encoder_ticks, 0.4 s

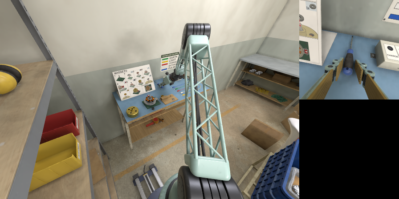R joints 36 58 86 88 26 60, 973 -510 29, 67 4 -74, 7 -100 0, 43. Torso joints 165. Base. Camera 54 169 745, 67 -37 -64, -49 -87 0
2460,2713,3024,3049,2340,2735,43,165,0,0,2048

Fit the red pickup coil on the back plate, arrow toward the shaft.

2462,2702,3032,3038,2340,2744,43,165,0,0,2048
